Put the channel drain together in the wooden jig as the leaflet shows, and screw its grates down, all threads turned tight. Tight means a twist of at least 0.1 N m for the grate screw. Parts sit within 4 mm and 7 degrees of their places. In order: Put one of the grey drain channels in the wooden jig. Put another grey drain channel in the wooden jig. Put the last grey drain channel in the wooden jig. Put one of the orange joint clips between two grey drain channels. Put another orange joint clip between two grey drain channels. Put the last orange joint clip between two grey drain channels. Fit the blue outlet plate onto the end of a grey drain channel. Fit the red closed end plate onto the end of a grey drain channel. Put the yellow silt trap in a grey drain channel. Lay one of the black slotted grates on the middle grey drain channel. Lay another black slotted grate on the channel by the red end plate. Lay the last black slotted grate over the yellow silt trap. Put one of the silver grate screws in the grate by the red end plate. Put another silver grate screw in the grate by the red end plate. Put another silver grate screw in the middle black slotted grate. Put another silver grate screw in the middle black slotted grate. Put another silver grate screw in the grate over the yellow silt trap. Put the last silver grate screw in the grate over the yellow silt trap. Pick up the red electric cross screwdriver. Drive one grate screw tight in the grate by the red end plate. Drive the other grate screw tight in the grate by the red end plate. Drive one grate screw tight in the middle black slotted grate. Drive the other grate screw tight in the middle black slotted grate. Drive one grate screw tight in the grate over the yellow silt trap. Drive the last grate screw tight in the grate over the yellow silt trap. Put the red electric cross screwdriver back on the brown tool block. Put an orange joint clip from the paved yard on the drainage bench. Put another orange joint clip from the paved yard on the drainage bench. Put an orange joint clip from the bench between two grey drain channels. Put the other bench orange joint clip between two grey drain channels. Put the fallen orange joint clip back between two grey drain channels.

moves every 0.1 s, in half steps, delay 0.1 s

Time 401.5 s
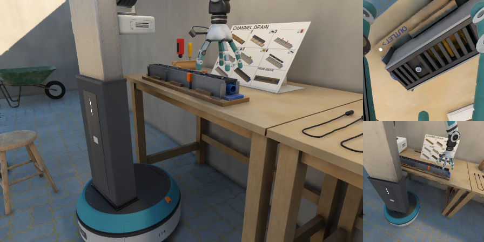C520 R534529491500600500582500558158t500413647i584473647m552571647r448571647l416473647e479388529

R484482574500482500500t500510500i491503500m495493500r505493500l509503500
R479478596500478500500t500507500i490503500m494492500r506492500l510503500
R476478609500474500500t500505500i490504500m494492500r506491500l510503500
R475476614502472500500t500504500i490504500m493491500r507491500l510503500
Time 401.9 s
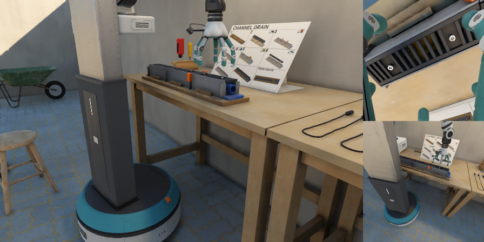C520 R530525508500600499572501569136t500426647i573476647m545562647r455562647l427476647e475381540

R474476616502474500500t500504500i490504500m493491500r507491500l511503500
R474476616500474500500t500505500i489503500m493491500r507491500l511504500
R474476616500474502500t500506500i489503500m493491500r507491500l511504500
R476478616502476501500t500507500i489503500m493490500r507491500l510504500
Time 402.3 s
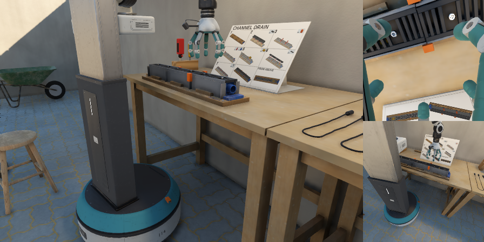C520 R525520534500600499556501583114t500431647i560480647m537551647r463551647l440480647e467374553

R475478614502476500500t500508500i489504500m493490500r507490500l511503500
R473478614502476500500t500509500i489504500m493490500r507490500l511503500
R474480616502478501500t500509500i489504500m493491500r507490500l511504500
R476480616502478501500t500509500i489504500m493491500r507490500l511504500
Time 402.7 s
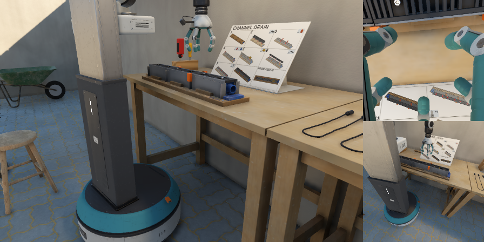C520 R520515559500600499540501591088t500442647i547485647m529540647r471540647l453484647e459370563

R476482616502480501500t500509500i495502500m497495500r503496500l505502500
R476482616502480500500t500510500i495502500m497496500r503496500l505502500
R476482616502482500500t500511500i497501500l503501500
R476482616502482501500t500502499i497501499m498497499l503501499
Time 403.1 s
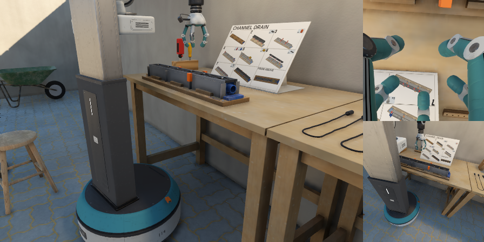C520 R515512585501600499526501597069t500453647i539488647m524533647r476533647l461487647e454369570

R478482615502482501500t500504499i492502498m495493498r505493498l508502498
R478482617502484501500t500503500i499500500m500499500r500499500l501500500
R476482618502486501500t500502500i498500500m500499500r501499500l501500500
R476480616502486501500t500505499i495501499m498496499r503496499l505502499
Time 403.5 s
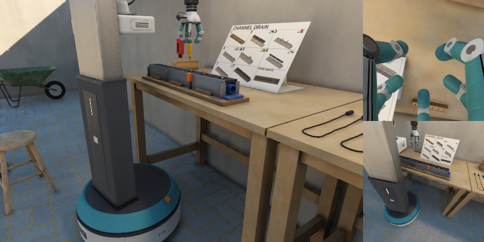C520 R510508611500600499513501599059t500459646i535489646m521529646r479529646l465489646e452369578

R477478613502484501500t500502500i502499500m501502500r499502500l498499500
R477476613502484501500m502503501
R476476616502486500500r497504501
R476476616502486500500
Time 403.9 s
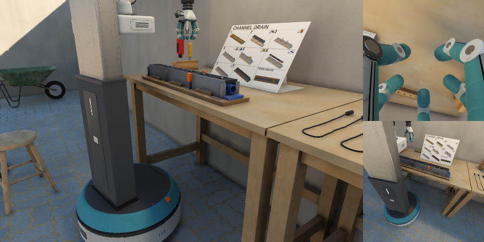C520 R505503637500600499501501600060t500461646i536488646m522530646r478530646l464488646e452371586

R475476614502486501500
R475478612502486501500
R475482612502486501500
R475484612502486501500
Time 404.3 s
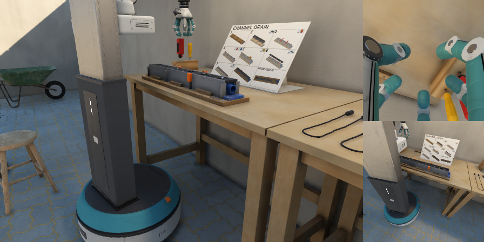C520 R499499663500600499490501600062t500461646i537488646m523531647r477532647l463488646e453375598

R476490607502486500500
R478496601502486500500
R482502589502486500500
R485506578502488500500
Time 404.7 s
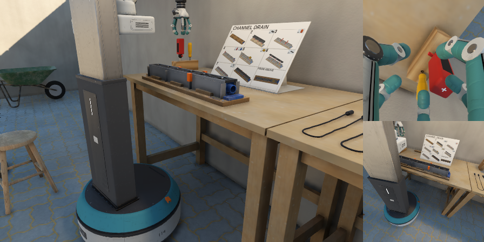C520 R495497684500600499481501598062t500461646i537488646m523532647r477532647l463488646e453381608

R486508559502492501500
R491506539502494501500
R496502517
R499498502
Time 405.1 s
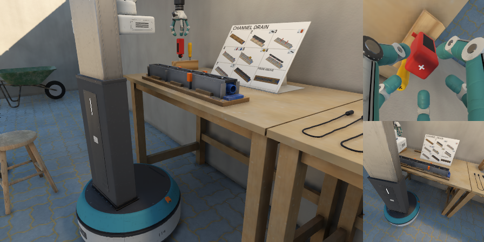C520 R492499699500600500474500596062t500461646i537488646m523532647r477532647l463488646e454388617

hold
hold
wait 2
R501498496
R502498493
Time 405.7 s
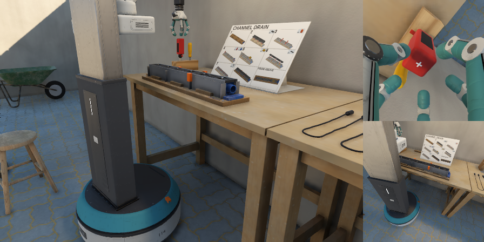C520 R492499699500600500474500596062t500461646i537488646m523532647r477532647l463488646e454388617

hold
hold
hold
R505512497
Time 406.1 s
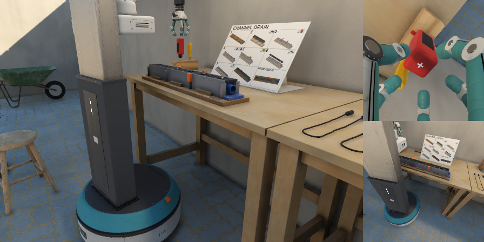C520 R492499699500600500474500596062t500461646i537488646m523532647r477532647l463488646e454388617

R509530496500500502500
R507550496
R503564497
R499570496
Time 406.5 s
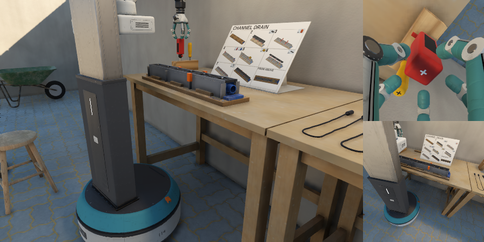C520 R494508699499600500474499596062t500461646i537488646m523532647r477532647l463488646e457392621

R499570496500500500500
R499560496
R500546498
R500534498
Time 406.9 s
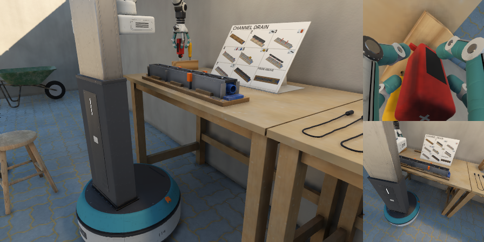C520 R494523699499600500474500596062t500461646i537488646m523532647r477532647l463488646e459399626

R500526498
R499514496
hold
hold
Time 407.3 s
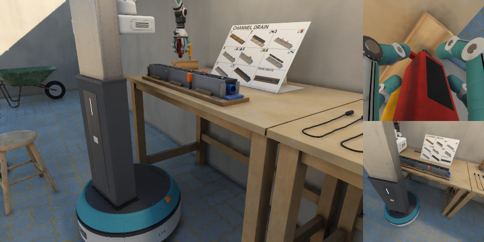C520 R493528699499600500474500596062t500461646i537488646m523532647r477532647l463488646e460401627

hold
Rt500503500i498501500m498497500r502497500l502501500
Rt500505500i496501500m497496500r503496500l504501500
Rm497496500
Rt500505500i496501500m497496500r503496500l504501500
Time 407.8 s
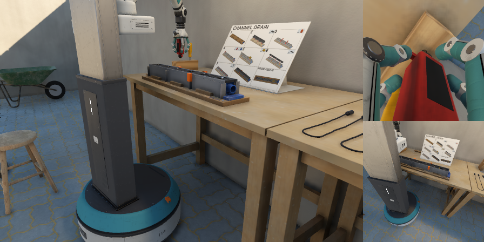C520 R493528699499600500474500596054t500465646i534489646m521528647r479529647l466489646e460401627

Rt500504500i496502500m497496500r503496500l504502500
Rt500504500m497496500r503496500
Rt500504501i496501501m497495500r500499500l504502501
Rt500504500i496501500m496495499r500500499l504501500
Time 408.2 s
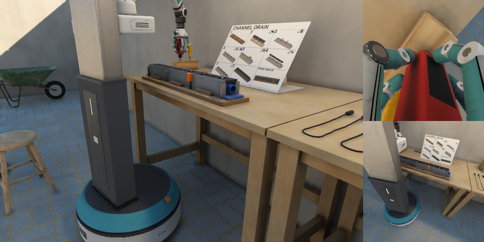C520 R493528699499600500474500596046t500470647i530490646m518525647r481526647l469490647e460401627

Rt500505500i496501500m499500499l500500501
Rt500501500i495502500l499500500
Rt500505498i494502498m495492497r505494498l508503497
Rt500513494i483505492m487481491r512484492l521506491
Rt500521489i473508484m482473483r518475485l530509483
Rt500522488i471510482m481472481r518475484l531509482
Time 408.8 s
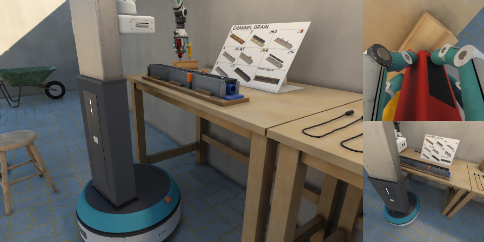C520 R493528699499600500474500596042t500473647i527491647m517524647r482525646l471491647e460401627

Rm481473481r518477485
Ri471510482r518479485l529508483
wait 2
R501494498
R501488498
R501478496
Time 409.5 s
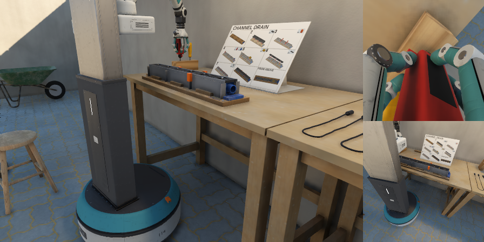C520 R493528699499600500474500596039t500474646i527491646m516523647r482523645l472492646e460400627

R499468496i471510481m482473481l529507483
R499456496
R499444496
R501442498
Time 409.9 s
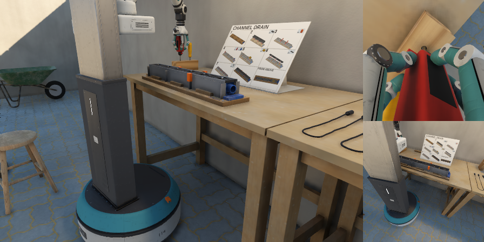C520 R493520699499600500474499596039t500474646i527491646m516523647r482523645l472492646e458396624

R501444498r519480485l529506483
R501436496
R500424492
R500432477500502500500
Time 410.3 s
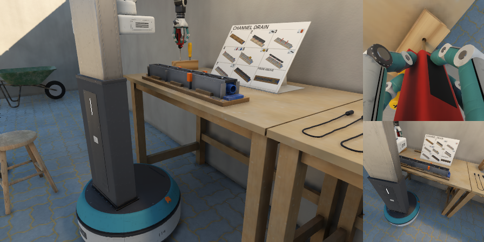C520 R494507699499600500474500596039t500474646i527491646m516523647r482523645l473492646e456390619

R501454463500504500500
R501490454
R501518456i470510481r519480485l529505484
R500530469500498500500
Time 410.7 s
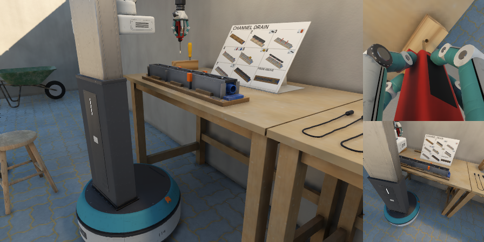C520 R494500692499600500475499597039t500474646i527491646m516523647r483523645l473492646e455385613

R498530486500496500500
R497518495
hold
Rm483472481r520481486l530504484
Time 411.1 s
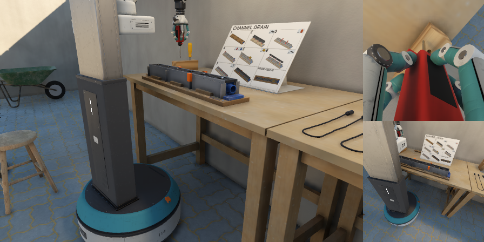C520 R493507689499600500474500596039t500474646i527491646m516523647r483523645l473492646e455386614

hold
R501496496 B499501500
B492504500
B480510500
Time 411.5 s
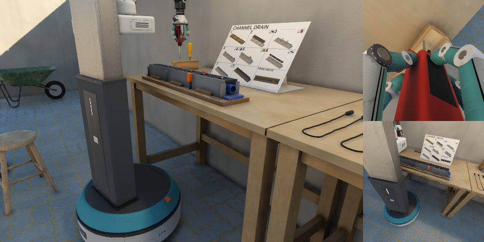C520 R493507688499600500474499596039t500474646i527491646m517522647r483523646l473492646e454386613

B468516500
B459520501
B456522501
B459521501
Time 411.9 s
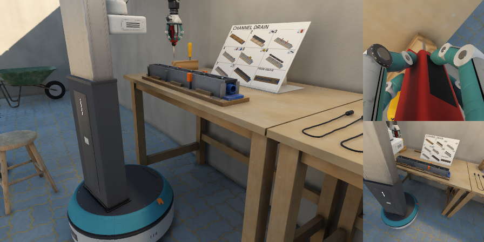C520 R480506683499600501474499596039t500474646i527491646m517522647r483523646l473492646e442385609

Rt500522488m482473481r519482486l529503484 B468518501
B480511501
B492504500
hold
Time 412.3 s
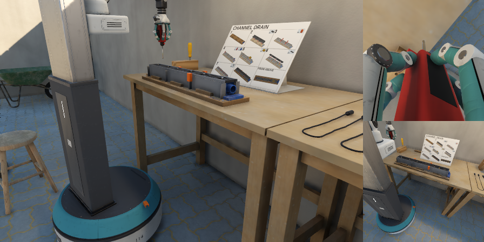C520 R462506679499600501473499596039t500474646i527491646m517522647r483523645l473492646e425386605

hold
hold
hold
Ri470511480l529502484
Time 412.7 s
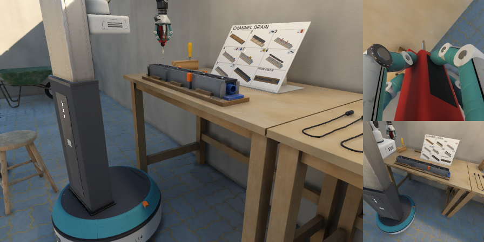C520 R464507679499600500473499596039t500474646i527491646m517522647r483523645l473492646e426386605

hold
hold
R500500500
R499498480
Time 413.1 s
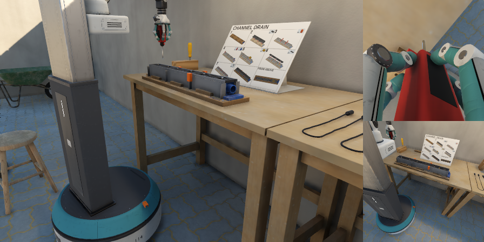C520 R463506678499600500473499596039t500474646i527491646m517522647r483523645l473491646e426386605

R499496455
R500492426
R500492403m481472480r519483487l529501485
R501490390
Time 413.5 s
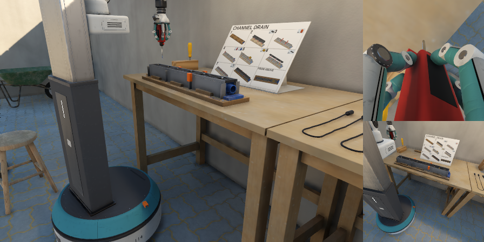C520 R463505668499600501473499596039t500474646i527491646m517522647r483523645l473491646e424381598

R499490385
R499490385
R499490385498500499500
R499490385
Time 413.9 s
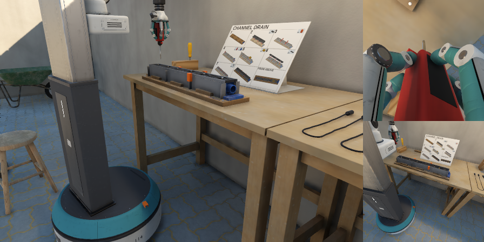C520 R463503639499600501473499596039t500474646i527491646m517522647r483523646l473491646e418370578

R500490386
R499490393
R500492403
R501494430
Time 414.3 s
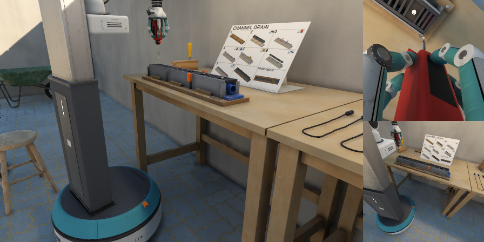C520 R463501617500600501473499596039t500474646i527491646m517522647r483523646l473491646e412367566

R501496456
R501498481
R501498496
hold
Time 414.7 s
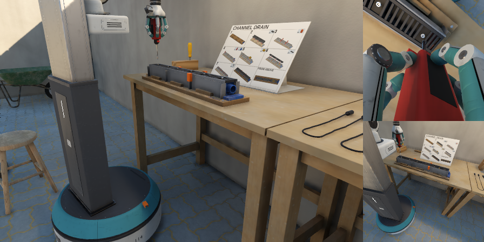C520 R463500605500600501473499596039t500474646i527491646m517522647r483523646l473491646e408365560

R499500504498502500500m482472480r519484488l528500486
hold
hold
hold
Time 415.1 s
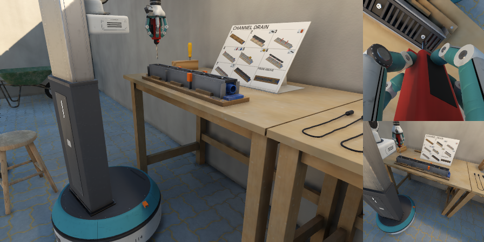C520 R462500605499600500474500597039t500474646i527491646m517522647r483523646l473491646e408365560

hold
R501500506
R502502508t500522487i469512479
R500502508
hold
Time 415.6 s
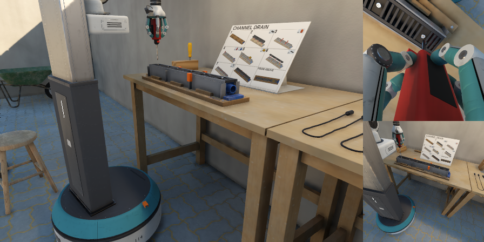C520 R463501605499600500474500597039t500474646i527491646m517523647r483523646l473491646e409365561

hold
R503502503498500500500
R507508502
R505514503499500502500
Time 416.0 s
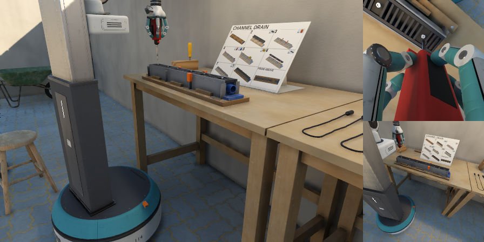C520 R463502605499600499474501597039t500474646i527491646m517523647r483523646l473491646e410366562

R501518504
R499518504
R499514502
R499508502
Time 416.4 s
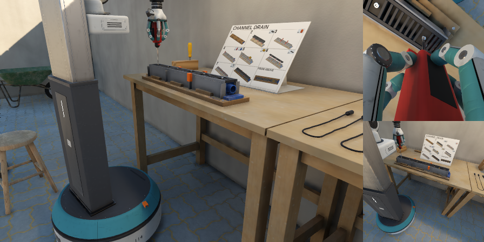C520 R463506605498600499474501597039t500474646i527491646m517523647r483523646l473491646e413366565

R501504504i469511479r520485488
hold
hold
hold
hold
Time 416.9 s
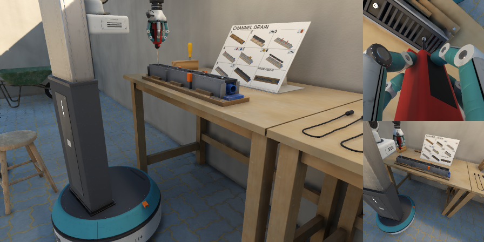C520 R463506606498600499474501597039t500474646i527491646m517523647r483523646l473491646e413367565

R499506502
R499512502
R500512502
R500514502t501521489m483472481l527499487
R499514502498502500500
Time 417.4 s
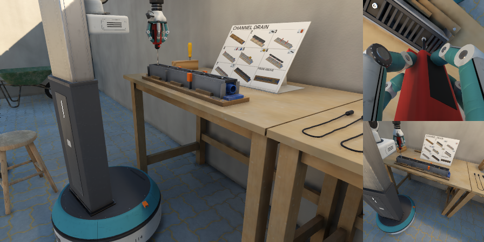C520 R464507605498600499474500597039t500474646i527491646m517522646r483523646l473491646e414367566

hold
R499512502
hold
R496512501500502500500
